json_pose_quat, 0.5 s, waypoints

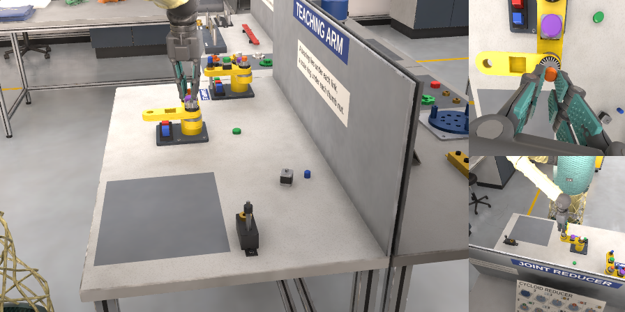R 720 45 196, 2 7 -100, 97 -23 0, 17. Base. Camera 699 -1199 652, 9 88 -47, 99 -12 -2
{"arm": {"position": [0.720, 0.045, 0.196], "rotation": [0.022, -0.784, -0.620, -0.028], "gripper": 0.017}, "base": [0.000, 0.000, 0.000]}

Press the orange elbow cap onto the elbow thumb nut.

{"arm": {"position": [0.721, 0.046, 0.193], "rotation": [0.023, -0.783, -0.620, -0.030], "gripper": 0.000}}
